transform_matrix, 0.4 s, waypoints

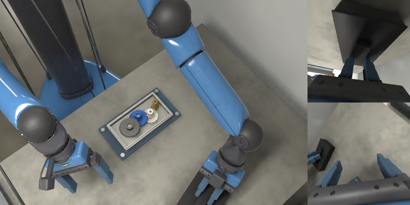R 548 -27 123, 50 21 -84, -23 -91 -36, 94. L 687 236 56, 29 -49 -82, 86 52 0, 27. Base. Camera 762 52 981, -37 16 -91, 40 92 0
right matrix: 0.835 -0.227 0.501 0.548 -0.370 -0.906 0.206 -0.027 0.407 -0.357 -0.841 0.123; gripper: 0.094
left matrix: -0.425 0.856 0.295 0.687 0.702 0.517 -0.489 0.236 -0.571 -0.001 -0.821 0.056; gripper: 0.027
base: 0.000 0.000 0.000

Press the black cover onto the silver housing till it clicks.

right matrix: 0.835 -0.227 0.501 0.548 -0.370 -0.906 0.207 -0.027 0.407 -0.358 -0.840 0.123
left matrix: -0.401 0.871 0.284 0.657 0.716 0.491 -0.496 0.227 -0.572 0.004 -0.820 0.107; gripper: 0.000
